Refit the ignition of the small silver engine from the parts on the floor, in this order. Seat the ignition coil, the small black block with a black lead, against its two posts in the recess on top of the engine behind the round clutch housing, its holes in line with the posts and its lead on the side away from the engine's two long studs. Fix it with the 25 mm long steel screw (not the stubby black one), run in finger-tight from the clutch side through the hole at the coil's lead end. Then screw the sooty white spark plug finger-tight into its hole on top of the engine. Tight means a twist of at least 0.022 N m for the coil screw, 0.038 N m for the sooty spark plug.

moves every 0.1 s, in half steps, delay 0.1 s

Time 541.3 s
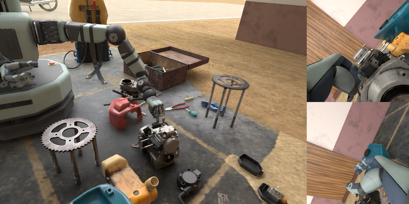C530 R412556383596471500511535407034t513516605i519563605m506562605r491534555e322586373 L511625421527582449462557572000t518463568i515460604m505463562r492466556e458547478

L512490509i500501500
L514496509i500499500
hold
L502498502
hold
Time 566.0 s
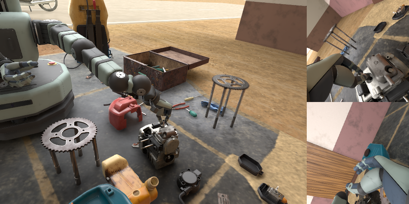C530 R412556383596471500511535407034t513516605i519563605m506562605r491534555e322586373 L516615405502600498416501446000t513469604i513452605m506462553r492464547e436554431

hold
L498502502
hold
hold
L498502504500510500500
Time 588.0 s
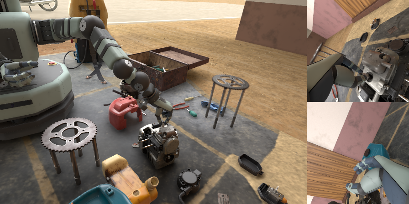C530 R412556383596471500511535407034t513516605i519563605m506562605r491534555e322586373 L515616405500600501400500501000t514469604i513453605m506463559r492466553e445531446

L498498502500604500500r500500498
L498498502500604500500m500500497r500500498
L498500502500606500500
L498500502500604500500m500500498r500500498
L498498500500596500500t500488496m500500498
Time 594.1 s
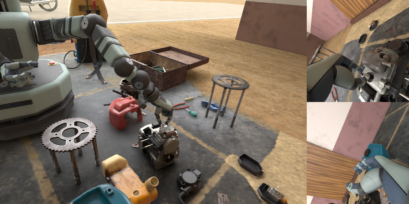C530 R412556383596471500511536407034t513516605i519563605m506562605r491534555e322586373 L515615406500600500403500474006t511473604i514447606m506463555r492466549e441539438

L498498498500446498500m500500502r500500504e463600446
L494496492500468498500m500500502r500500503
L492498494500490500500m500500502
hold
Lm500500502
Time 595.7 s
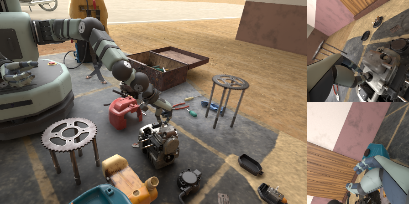C530 R412556383596471500511535407034t513516605i519563605m506562605r491534555e322586373 L515616405500600500400500494000t513469604i513452605m506463560r492466554e445532444

L500498502500602500500t501486495i502511496m500500497
L500498502500602500500r500500498
L498498502500604500500m500500497r500500498
L498498500500606500500i502512495r500500498
L498498498500600500500
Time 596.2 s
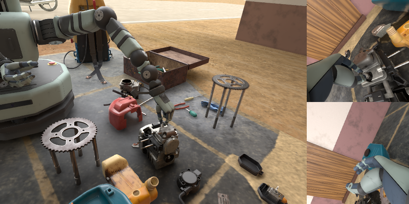C530 R412556383596471500511535407034t513516605i519563605m506562605r491534555e322586373 L515616405500600500432500573000t513468604i513451605m506463557r492466551e451528461

L496498498500592500500t501490496i502511496m500500498r500500498
L496498500500568500500t501494498i501506498m500500498
L496498502500534500500t501495498i501505498m500500498r500499499
Lt501493498i501507498m500499498r500499499
Lt501492498i501510497
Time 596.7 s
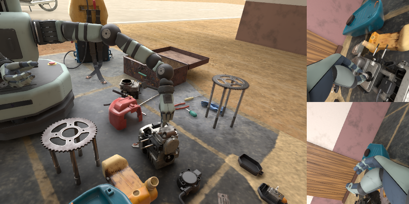C530 R412556383596471500511535407034t513516605i519563605m506562605r491534555e322586373 L515616406500600500485500599000t512468604i513450605m506463554r492466548e455544464

Lt502491497i502511496r500499499
L496498500500498500500t501496498i501506498
L496496500t500501500i500499500m500501501r500500501
L496494498500478500500r500501501
L498496498500442502500t500501500i500499500
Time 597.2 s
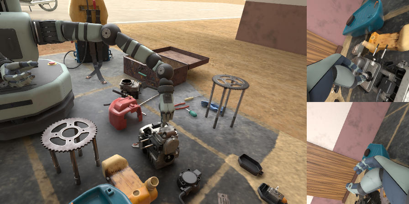C530 R412556383596471500511535407034t513516605i519563605m506562605r491534555e322586373 L515616405500600500479500598001t512469604i513449605m506463554r492465548e455541464

L500496500500414500500t501501500
L500496502500402500500t501501500i500499500
L500496502500396500500
L500496502500394498500e475484448
L500496502500394498500t500502500m500500502r500500502
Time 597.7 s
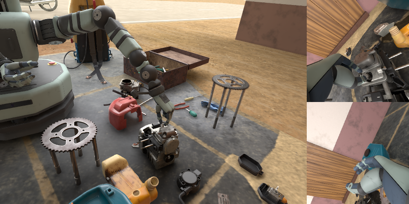C530 R412556383596471500511535407034t513516605i519563605m506562605r491534555e322586373 L515615405500600500410500544003t513471604i513448605m506463554r492466549e449527456

L498496500500394500500t500502500m500499503r500500503
L498496498500400498500t500502500m500500503r500500504
L496498500500418498500m499499503
L496500500500436500500t500501500m500500502r500500502e462580430
L498498500498440500500m500500502r500500502e462600438
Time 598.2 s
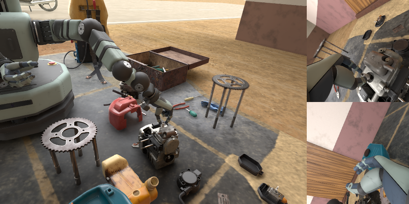C530 R412556383596471500511535407034t513516605i519563605m506562605r491534555e322586373 L516616406500600500407500463006t512473604i513448605m505462558r492466553e440541435

L494496494498456498500t500501500m500500502
Lr500500502
Lm500500502
L500496502500500500500
hold
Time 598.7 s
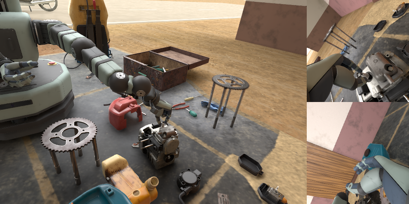C530 R412556383596471500511535407034t513516605i519563605m506562605r491534555e322586373 L515615405501600500416500446006t512474604i513448605m506463561r492466555e436553431

Lm500500501
Lt500497500i500503500m500501502
L498500502t500496500i500505500
hold
Lt500496500i500500499
L500500502500512500500t500496500i500499499
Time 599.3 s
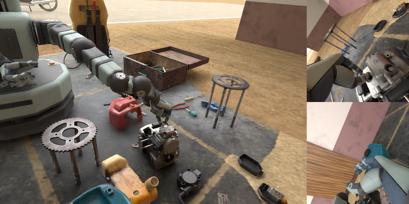C530 R412556383596471500511535407034t513516605i519563605m506562605r491534555e322586373 L515616405501600500416500446001t512471604i513450606m506464563r492466555e436553431

L500500504502534500500t501499500i501504499
L500498504502548500500t501494498i501510498m500500498r500500499
L498498502502554500500t501488495i502514496m500500497r500500497e537426558
L500498502502568500500t501486495i503514495
L500498500500588500500i502514495m500500497
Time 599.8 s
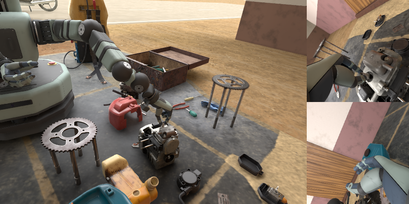C530 R412556383596471500511535407034t513516605i519563605m506562605r491534555e322586373 L515616406500600501401500490000t513469604i514452605m506464560r492466553e444534443

L500498500500600500500m500500497r500500498
L498498502500604500500r500500498
L498500502500604500500t500487495i503514494m500500497r500500498
L498500502500606500500
L498500500502602500500i503515494m500500497r500500498
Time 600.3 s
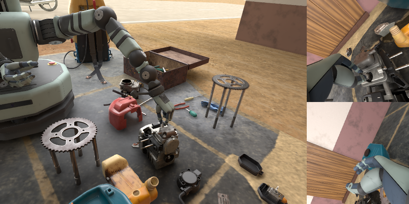C530 R412556383596471500511535407034t513516605i519563605m506562605r491534555e322586373 L516616405501600499435501576000t513469604i514452606m506463556r492466550e453530463

L496498498502598500500
L496498500502580500500
L496498504500542500500t503489496i501513495m500499498r500499498
Lt504488495i501514494
Lt504488496i501515494
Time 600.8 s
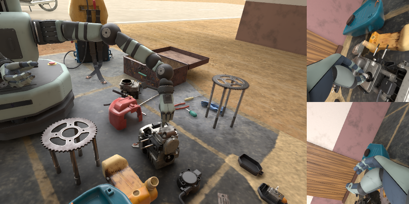C530 R412556383596471500511536407034t513516605i519563605m506562605r491534555e322586373 L515616405501600500485501599000t511468604i515452606m506463553r492465548e455544464

Lr500499499
Lt502493498i501510497
L498496502t500499500i500502500r500500501
L496496500500484502500t500501500i501500500r500501501
L498496500500448502500i501500500
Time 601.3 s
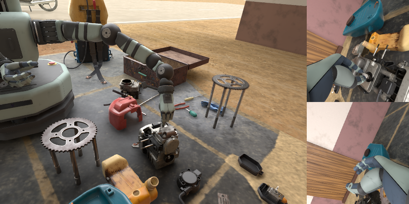C530 R412556383596471500511535407034t513516605i519563605m506562605r491534555e322586373 L515615405500600499481501598001t511469604i514450606m506462553r492465548e455542464

L500496500500418500500t501501499i501500499
L500496502500402500500i500499499
L500498504500396500500t501502499i500497499e478456471
L500496504502394500500t500502500
L500496502502396500500
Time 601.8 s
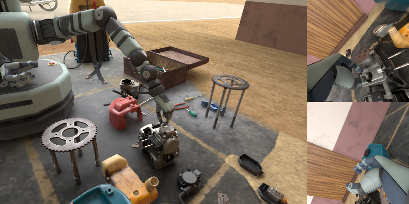C530 R412556383596471500511535407034t513516605i519563605m506562605r491534555e322586373 L515615406499600500412500547004t512472603i515448605m506462553r492465548e450527458

L498496498500396498500t500501501i499499500m500501502r500500501
L498496498500398498500m500500505r500501504
L496498500500416500500t501501501i499500500m500500505r500501505
L496500500500436500500i499500500m500500505r500501505
L498498500500444500500t501501500m499500505r500500504e462592438
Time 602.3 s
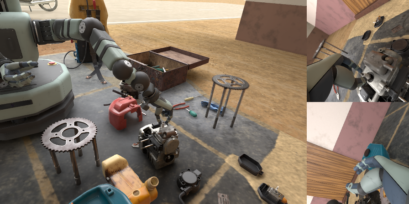C530 R412556383596471500511536407034t513516605i519563605m506562605r491534555e322586373 L515615406500600500404500471006t512473604i514447605m506463557r492466552e443536440

L496498496498452500500m500501503
L494496492498474498500m500500503
L494498496500492500500
hold
hold
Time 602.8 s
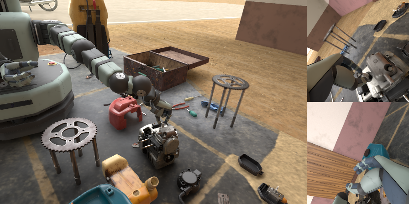C530 R412556383596471500511535407034t513516605i519563605m506562605r491534555e322586373 L515615405500600500416500445006t512474604i513447605m506463562r492466555e436555431

L500500502t500499500i499501500
Lt500496500i500504500
L498500502
L500498504500504500500t500496500i501505500e504486502
Re500504504 L502498506500522500500t500496500i500500499e511442511
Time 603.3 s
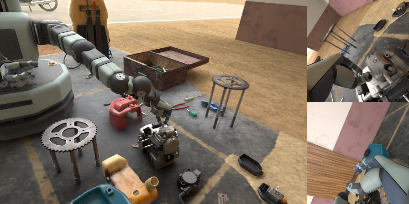C530 R412556383596471500511536407034t513516605i519563605m506562605r491534555e322586373 L515616405500600500416500446001t513470604i513450606m506463562r492466555e436554431

L500498504500542498500t500498500i500499500
L498498502502552498500t500495498i500505498m500500499e533418548
L500496500502556500500t501490496i502511497m500500497r500500498
L502498500502574500500t501487495i502514495
L500498500500594500500t501489496i502510496m500500497r500500498
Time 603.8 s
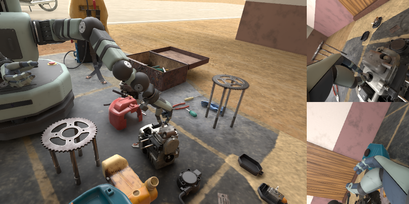C530 R412556383596471500511535407034t513516605i519563605m506562605r491534555e322587373 L516616406500600501400500496000t513470604i514453605m506463560r492466554e445532444

L498498500498602500500t501490497i502508498m500500497r500500498
L498498500500604500500t501492497i501506498r500500498
L498498500500606500500t500495499i500505499m500500497r500500498
L498498500500604500500t500496499r500500498
L498498498500598500500i501506498m500500497r500500498
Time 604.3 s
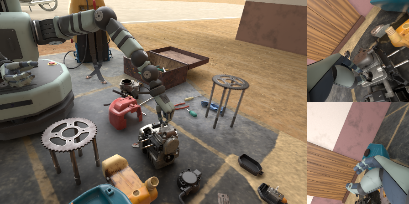C530 R412556383596471500511535407034t513516605i519563605m506562605r491534555e322587373 L516616405500600500441500581000t513469604i513451606m506463556r492466551e453530463

L496498498500592500500r500499498
L496498500500566500500t501494498i501508497
L496498502500528500500t502492497r500499498
Lt502491497i502510496m500499499
Lt502491497i502512496
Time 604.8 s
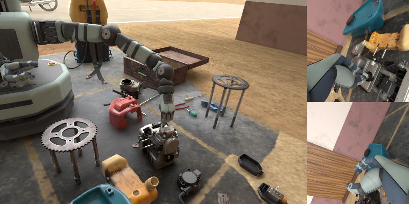C530 R412556383596471500511535407034t513516605i519563605m506562605r491534555e322587373 L516616406501600500485500599000t512468604i513451605m506463554r492465548e455545464

Lt502490497i502513495r500499499
Lt501495498i501506498
L496496500t500501500i500499500m500501501r500500501
L496496498500476500500r500501501
L496496498500438502500t500501500
L498494500498412500500t500501500i500499500
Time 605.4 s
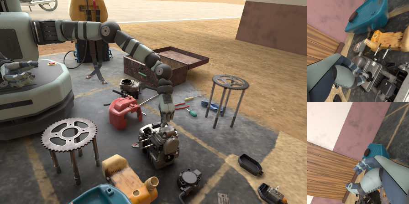C530 R412556383596471500511535407034t513516605i519563605m506562605r491534555e322587373 L515616405500600500464500593002t512470604i513449605m506463554r492465548e454536463

L500496504500400500500t501501500i500498500
L500496504500396500500
L500496502500394498500t500501500e475486444
L498496500500396498500t500501500m500500502r500500502
L498496498500394500500t500502500m500501504r500501504
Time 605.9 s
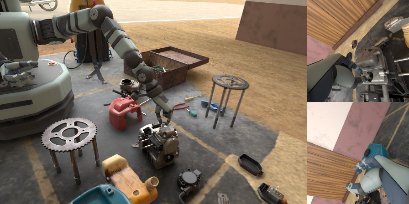C530 R412556383596471500511535407034t513516605i519563605m506562605r491534555e322587373 L515615406500600500403500523004t513471604i513448605m506463555r492465549e447527452

L498496498500402500500m500500504r500501505
L496498498500418500500m499499503r500501504
L496500500498434500500m499499503e462584428
L498500500498442500500e465600446
L494496494500460498500t500501501r500500501
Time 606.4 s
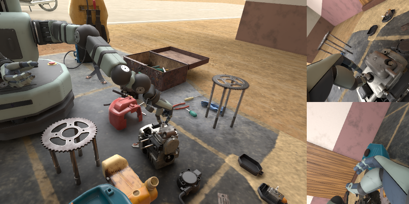C530 R412556383596471500511536407034t513516605i519563605m506562605r491534555e322587373 L516616406500600500410500456006t513473604i513447605m505463560r492466554e439542435

hold
L496496500500498500500m500500501r500500501
L500496502
Lr500500501
Lm500500501
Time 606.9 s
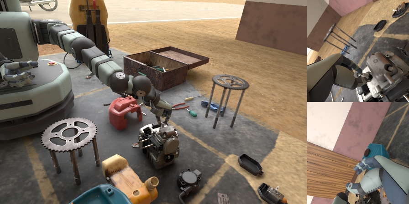C530 R412556383596471500511535407034t513516605i519563605m506562605r491534555e322586373 L515616405500600500416500446007t512474605i513447605m505463561r492466555e436553431

Lt500498500m500501501
Lt500494500i500504500
L498500502t500493500i500505500
Lt500493500i500505500
Lt500493500i500501500
L502500504500516500500t501494498i501506498
